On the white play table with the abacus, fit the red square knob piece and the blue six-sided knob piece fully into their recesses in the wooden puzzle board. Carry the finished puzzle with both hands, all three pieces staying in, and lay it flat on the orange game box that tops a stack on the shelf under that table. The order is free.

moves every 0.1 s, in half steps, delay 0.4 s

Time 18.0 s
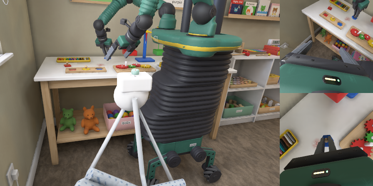C522 R442580620509585552598500483016e479473626 L472557505451571551572500569110e534435469

R483496442500462500500
R483496440498460500500
R485500438498462500500e488506478
R485508438500466502500e484516474
R485518442500470502500 L502498500
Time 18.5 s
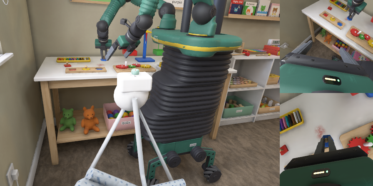C522 R437580604489585552598500521016e476472619 L472557505451571551572500569110e534435469

R489530452500482500500
R495534466
R498524482
hold
hold
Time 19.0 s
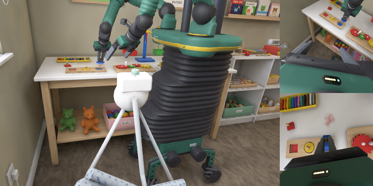C522 R433584590475585547588500547016e472475612 L472557505451571551572500569110e534435469

hold
hold
hold
R502506498
R504514496
